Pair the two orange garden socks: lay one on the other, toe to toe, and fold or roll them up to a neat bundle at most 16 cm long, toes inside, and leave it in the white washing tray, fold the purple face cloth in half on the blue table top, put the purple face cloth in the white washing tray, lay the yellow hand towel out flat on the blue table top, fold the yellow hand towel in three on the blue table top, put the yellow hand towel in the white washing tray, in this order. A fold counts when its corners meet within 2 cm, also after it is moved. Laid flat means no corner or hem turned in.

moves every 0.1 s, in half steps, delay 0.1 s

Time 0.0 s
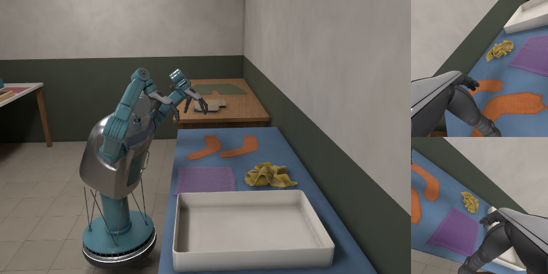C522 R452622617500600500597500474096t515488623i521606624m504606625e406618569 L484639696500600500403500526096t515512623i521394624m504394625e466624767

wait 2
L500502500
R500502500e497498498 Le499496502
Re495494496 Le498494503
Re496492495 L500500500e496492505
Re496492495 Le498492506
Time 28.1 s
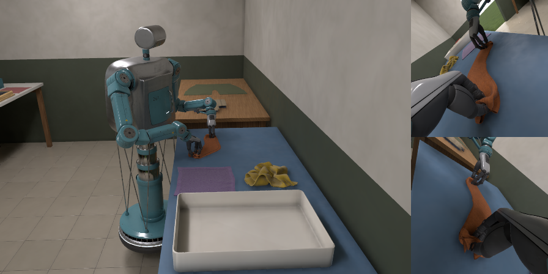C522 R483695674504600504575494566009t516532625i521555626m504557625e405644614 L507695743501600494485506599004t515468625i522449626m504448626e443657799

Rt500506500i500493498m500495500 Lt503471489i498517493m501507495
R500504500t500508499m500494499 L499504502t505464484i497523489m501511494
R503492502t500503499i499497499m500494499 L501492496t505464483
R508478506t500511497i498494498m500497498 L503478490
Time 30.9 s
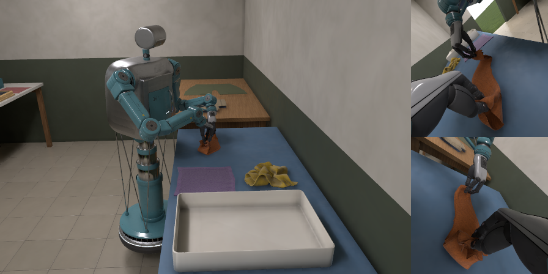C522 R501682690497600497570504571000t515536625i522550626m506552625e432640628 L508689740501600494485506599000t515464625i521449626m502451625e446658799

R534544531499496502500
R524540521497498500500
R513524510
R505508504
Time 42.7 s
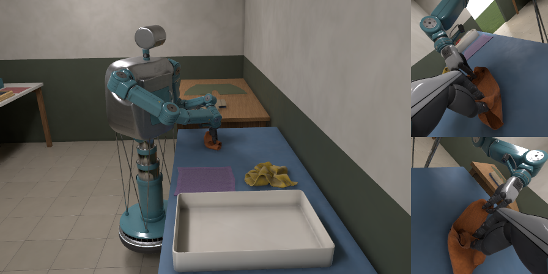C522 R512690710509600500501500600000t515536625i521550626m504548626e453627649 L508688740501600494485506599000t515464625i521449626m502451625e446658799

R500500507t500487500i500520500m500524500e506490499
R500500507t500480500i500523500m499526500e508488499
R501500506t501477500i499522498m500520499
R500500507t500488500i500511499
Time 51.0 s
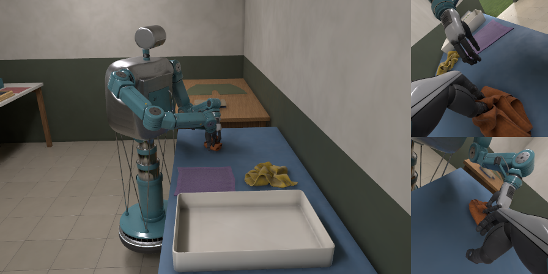C522 R505680666500600500522500597046t515516624i521577625m504577625e438622616 L513687704497599510472490596000t515464625i521450626m502451625e467661773

Rt500486500i500514500m500513500 L502500494t501497497i500492500m502488500
Rt500483500i500517500m500516500 L502500494t500513500i501481500m501479501
Rt500483500i500517500m500517500 L502500494t501516500i503480500m501481501
Rt500485499i500512500m500516500 L502500494t500516501i502484499m501487501e515496504
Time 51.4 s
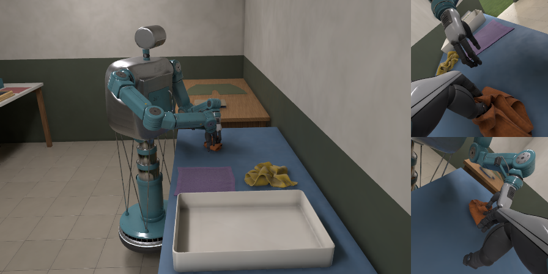C522 R505680666500600500522500597073t515503625i521591625m504591626e438622616 L514687702497599510472490596009t515465624i520441626m503440625e468661772

Rt500491498i500507499 L502500494t500506500i501494499m501495500e518494509
Ri500503499 L503500492i500499500e518492506
L505498484i500501500
Ri500503499 L507492478
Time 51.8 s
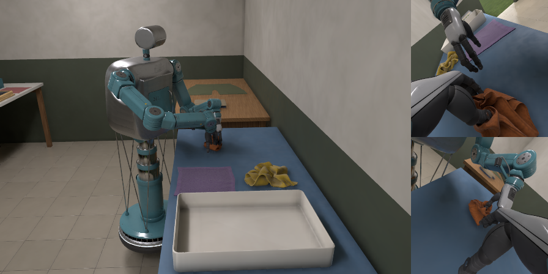C522 R505680666500600500522500597096t515489623i521603625m504606626e438621616 L514687701497599510472490596036t515479624i521427625m504428625e471660773

L506466492i500501500
L504444518498498499500
L502450557494496498500
L499470587491496498500
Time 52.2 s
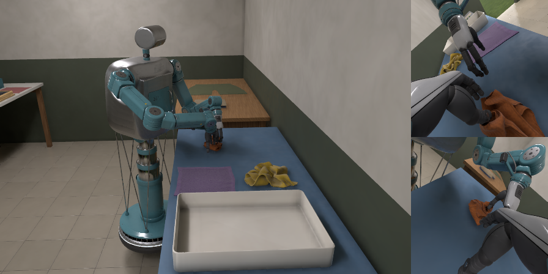C522 R505680666500600500522500597096t515488623i521606624m504606626e438621616 L516680700498600509472491596036t515479624i521428625m504428625e474659771

L499484602491496498500
L500488603492496497500e461494585
L501490601492496497500e454490581
R500498503 L501490601491496498500e451484578
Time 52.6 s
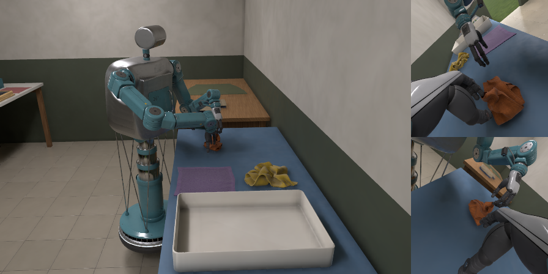C522 R505680666500600500522500597096t515488623i521606624m504606626e438622616 L516675720499600502469498595036t515479624i521428625m504428625e468658789

R504498525498496499500 L502488604491494498500e449478574
R507498550498494499500 L501490601492494497500e448478566
R510496573500492500500 L501492586494496498500e455480549
R513494585502490501500 L501494566496498499500
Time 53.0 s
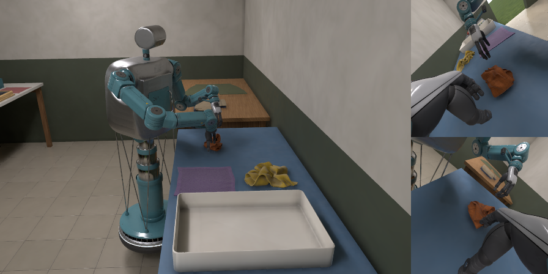C522 R506680671500600499520500598096t515488623i521606624m504606626e440622618 L516673741502600495465505594036t515479624i521428625m504428625e457654805

R514494591500488500500 L501496536498498499500
R513496592500490500500
R513496592500490500500
R514496591500490500500e539484567
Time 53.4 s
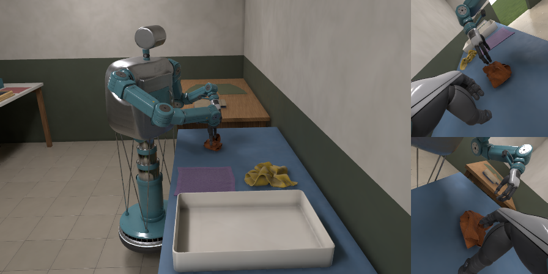C522 R509679690500600500512500599096t515488623i521606624m504606626e449622630 L516672750503600493464507593036t515479624i521428625m504428625e452652809

R513496580500490500500e534476561
R509494562501492498500e525482549
R505496534e511494528 L500500500
R502498511
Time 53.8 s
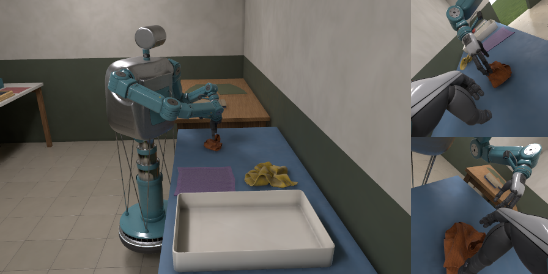C522 R511678707500600500505500600096t515488623i521606624m504606626e456618643 L516672750503600493464507593036t515479624i521428625m504428625e452652809

R500502500500500500500
hold
R500500500
hold
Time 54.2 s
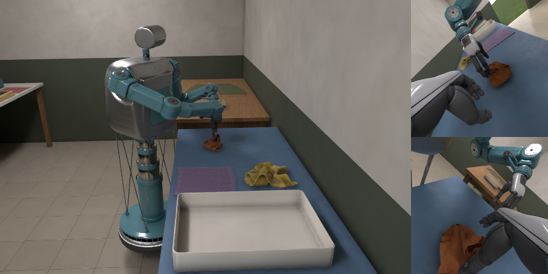C522 R511678708500600500505500600096t515488623i521606624m504606626e456618645 L516672750503600493464507593036t515479624i521428625m504428625e452652809

hold
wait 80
R498516506
R496534509
R496544509
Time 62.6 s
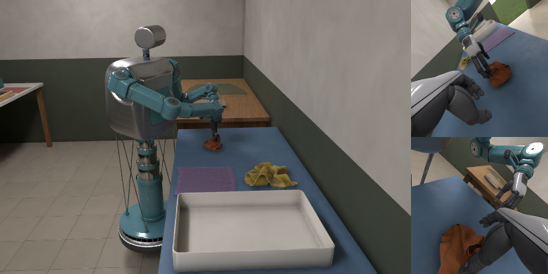C522 R511680709500600500505500600096t515488623i521606624m504606626e456619645 L516672750503600493464507593036t515479624i521428625m504428625e452652809

R498544506
R499542502
R499538502
R500536500
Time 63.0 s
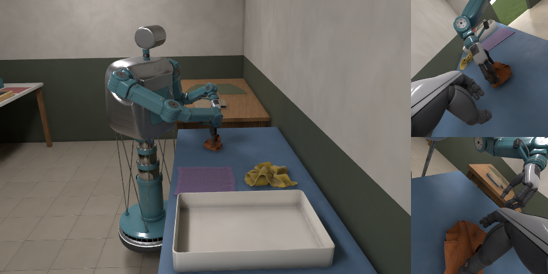C522 R511689710500600500505500600096t515488623i521606624m504606626e455623650 L516672750503600493464507593036t515479624i521428625m504428625e452652809

R500532500
R500520500
hold
hold
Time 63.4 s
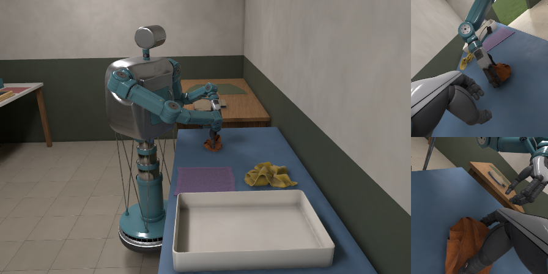C522 R511694710500600500505500600096t515487622i521606624m504606626e454626653 L516672750503600493464507593036t515479624i521428625m504428625e452652809

hold
hold
hold
Rt500509503i500497501m500497500
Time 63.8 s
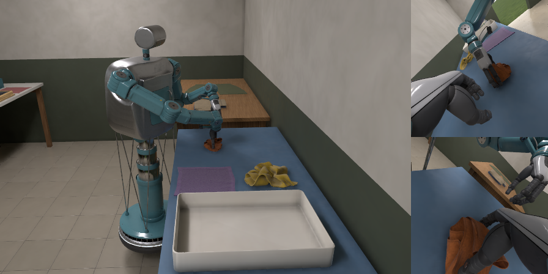C522 R511694710500600499505501600096t515487623i521606624m504606626e454626653 L516672750503600493464507593036t515479624i521428625m504428625e452652809

Rt500515502i500492501m500492500
Rt500517502i500489501m500489500
Ri500488500m500489500
Rt500512500i500489500m500489500
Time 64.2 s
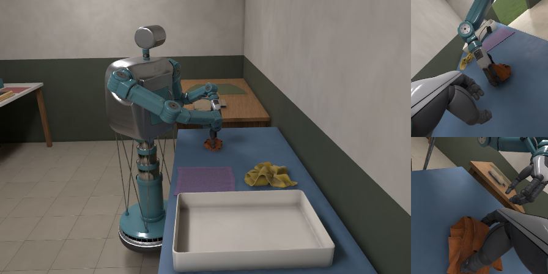C522 R511694710500600499505501600084t515497624i521595626m504597626e454626653 L516672750503600493464507593036t515479624i521428625m504428625e452652809

Rt501512500i500489500m500488500
Rt501513500i500488500m500488500
Rt501514500i500489500m500488500
Rt501513501i500488500m500488500
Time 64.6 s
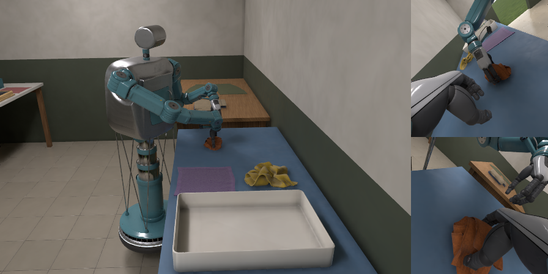C522 R511694710500600499505501600060t514506624i521581626m504583626e454626653 L516672750503600493464507593036t515479624i521428625m504428625e452652809

Rt501512500i500489500m500487500
Rt501504500i500498499m500499499
Rt501511499i500495499m500498499
Rt502518498i500491498m500496499
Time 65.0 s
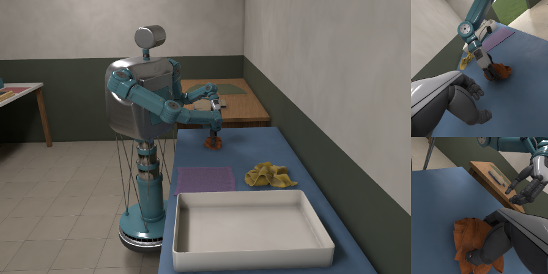C522 R511694710500600499505501600045t514513624i521572625m504573625e454626653 L516672750503600493464507593036t515479624i521428625m504428625e452652809

Rt502518497i500490498
Rt502516497i500491498m500494498
Rt501513498i499493499m500494499
Ri499493499
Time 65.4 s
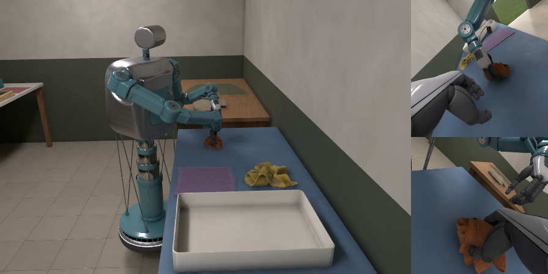C522 R511694710500600499505501600025t515525623i521563624m504568624e454626653 L516672750503600493464507593036t515479624i521428625m504428625e452652809

Rm500496500
Rt501511498i500492498m500495499
Rt501510498i500494499
Rt501508499
Rt501506500i500497500m500498500
Rt501504500i500498500
Rt501503500
Rm500497500
Rt501502500i500498500
Rm500498500
hold
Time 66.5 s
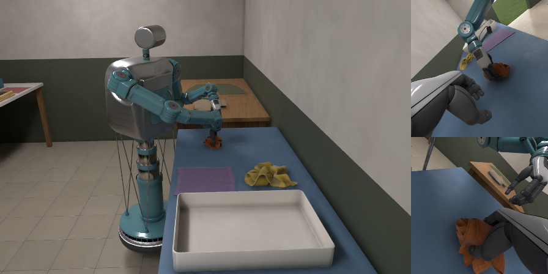C522 R511694710500600500505500600025t515524624i521563626m504565626e454626653 L516672750503600493464507593036t515479624i521428625m504428625e452652809

hold
Rt500502500
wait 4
Rt500502500
hold
R500502497
R500480497
R498452496
R496422492e509466449
R489408482501502498500m500498499e507458435
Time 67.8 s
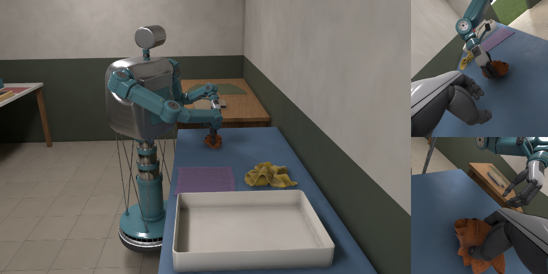C522 R511689710500600500505500600026t515523625i521563626m504565626e454624650 L516672750503600493464507593036t515479624i521428625m504428625e452652809

R475422456501506498500e486468412
R459446431504510498500e465482396
R448468416504514498500
R446482412504514498500
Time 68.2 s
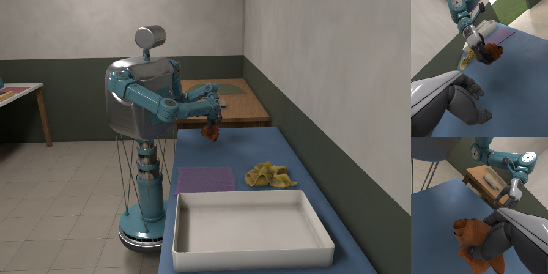C522 R506673702502600501509499600026t514523625i521563626m504564625e452617632 L516672750503600493464507593036t515479624i521428625m504428625e452652809

R445488411504514498500
R445490411505512496500
R445490411505512496500e417490420
R445490411502514497500
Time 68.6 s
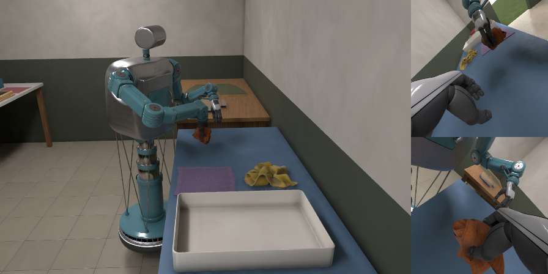C522 R494670682505600504520496598026t514523625i521563626m504564625e436617611 L516672750503600493464507593036t515479624i521428625m504428625e452652809

R447488410502514497500
R446490409504514498500
R446490409502514497500
R448490413502512497500
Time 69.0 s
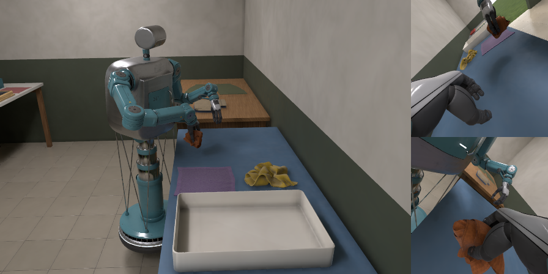C522 R482667663509599505530492595026t514523625i521563626m504564625e415614597 L516672750503600493464507593036t515479624i521428625m504428625e452652809

R455490426502510497500
R465494444501510498500
R481498468
R493500490e491490496
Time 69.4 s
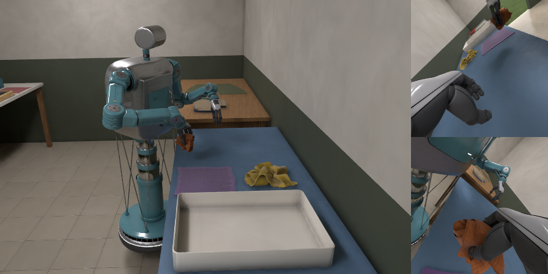C522 R472665646512599506538490592026t514523625i521563626m504564625e396610590 L516672750503600493464507593036t515479624i521428625m504428625e452652809

hold
hold
hold
hold
B500499501
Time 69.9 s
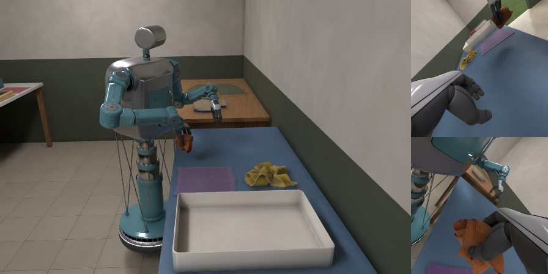C522 R471665646512599506538490592026t514523625i521563626m504564625e396609590 L516672750503600493464507593036t515479624i521428625m504428625e452652809

B500498501
B500497502
B500496502
B501494503
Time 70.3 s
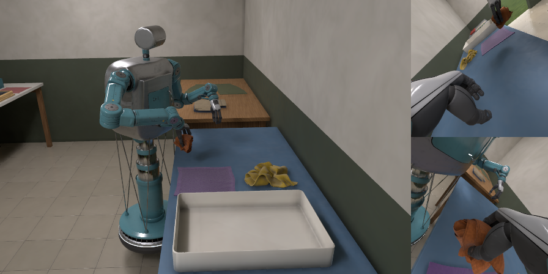C522 R471665645512599506538490592026t514523625i521563626m504564625e396609589 L516672750503600493463507593036t515479624i521428625m504428625e451652809

B501493504
B501493505
B501492505
B501491505
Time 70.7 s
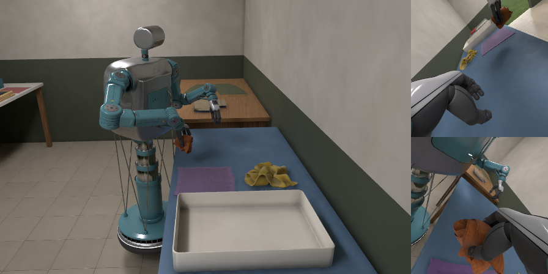C522 R471665643512599506536490593026t514523625i521563626m504564625e397609587 L514672748503600494462507592036t515479624i521428625m504428625e449652807

B501491506
B501490506
B501490506
B501490506
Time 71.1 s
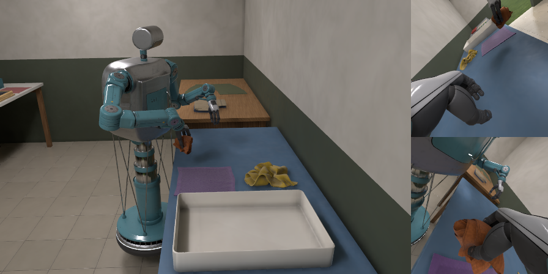C522 R471665641511599506535490593026t514523625i521563626m504564625e397609583 L512672746503600493461507592036t515479624i521428625m504428625e446652803

B501490506
B501490506
B501490506
B501490506
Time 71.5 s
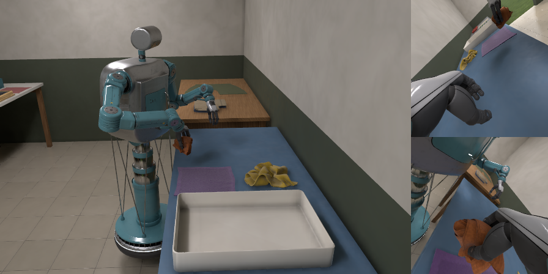C522 R471665638511599506533490594026t514523625i521563626m504564625e398609578 L510672744503600494459507591036t515479624i521428625m504428625e443652800

B500491505
B500492504
B501494504
B501494504
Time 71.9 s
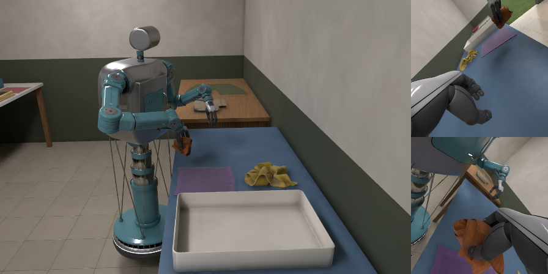C522 R470665635511599507532490594026t514523625i521563626m504564625e399609575 L508672742503600494458507590036t515479624i521428625m504428625e440652797

B501495503
B500496502
B500498502
hold
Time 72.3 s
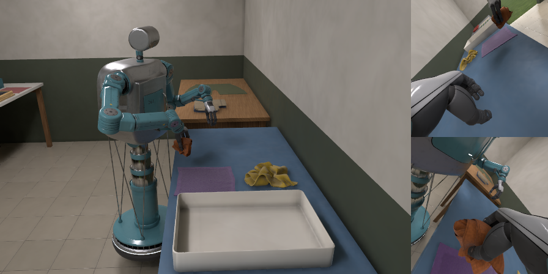C522 R470665634511599507531490595026t514523625i521563626m504564625e399609572 L507672741503600494457507590036t515479624i521428625m504428625e439652795

B500499500
B500498500
B500497502
B500496503
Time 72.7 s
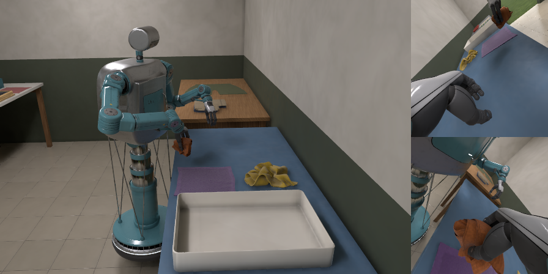C522 R470665633511599507531490595026t514523625i521563626m504564625e400609572 L507672741503600494457507590036t515479624i521428625m504428625e438652795

B501495503
B501494503
B501493504
B501492505
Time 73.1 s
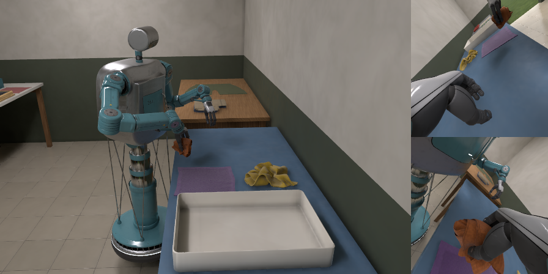C522 R471665632511599507530490595026t514523625i521563626m504564625e400609570 L506672740503600494456507589036t515479624i521428625m504428625e437652793

B501491506
B501491506
B501490506
B501490506
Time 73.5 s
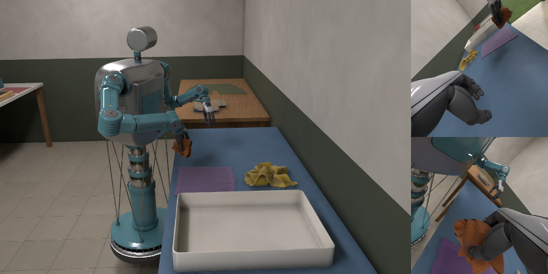C522 R471665629511599507528490595026t514523625i521563626m504564625e401609566 L504672738503600494454507589036t515479624i521428625m504428625e434652790

B501490506
B501490506
B501490506
B501490506
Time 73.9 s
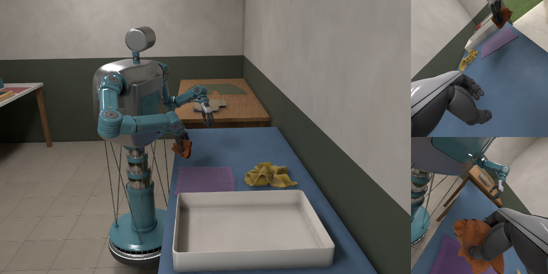C522 R471665626511599507526490596026t514523625i521563626m504564625e403609561 L501672735503600494452507588036t515479624i521428625m504428625e430652786

B501491505
B501492505
B500493505
B500493504
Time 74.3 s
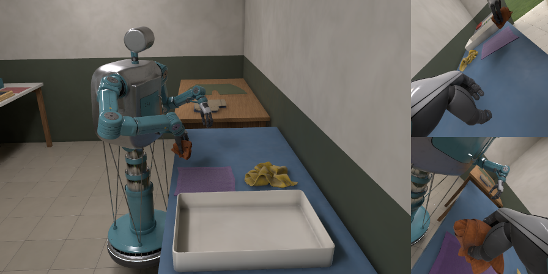C522 R471665624511599507525490596026t514523625i521563626m504564625e404609558 L500672733503600494451507587036t515479624i521428625m504428625e428652783

B501494503
B501496502
B500497502
hold
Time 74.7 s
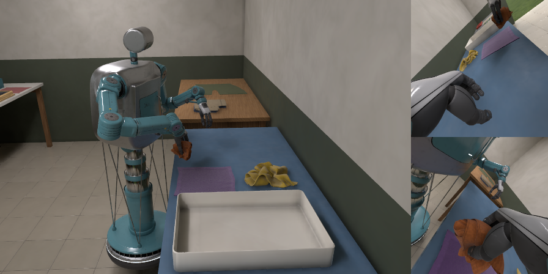C522 R471665622511599507524490597026t514523625i521563626m504564625e404609556 L499672732504600494450507587036t515479624i521428625m504428625e427652781

hold
B500499500
B501498501
B501497502
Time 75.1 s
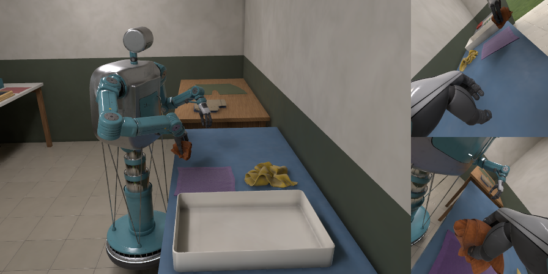C522 R471665622511599507524490597026t514523625i521563626m504564625e404609556 L499672732504600494450507586036t515479624i521428625m504428625e426652781

B500495503
B500494504
B501493504
B501492505
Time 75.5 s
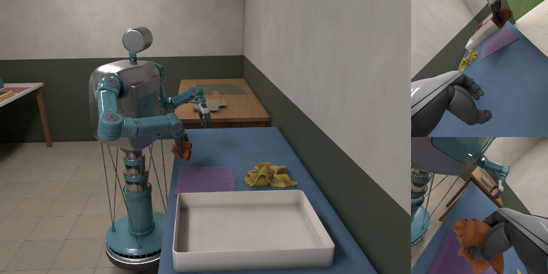C522 R471665621511599508523490597026t514523625i521563626m504564625e405609554 L498672731504600494449507586036t515479624i521428625m504428625e425652779

B501491505
B501491506
B501491506
B501490506
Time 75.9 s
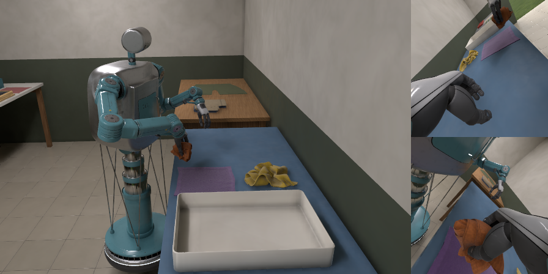C522 R471665618511599508521490597026t514523625i521563626m504564625e406609550 L496672729504600494448507585036t515479624i521428625m504428625e423652776

B501490506
B501490506
B501490506
B501490506
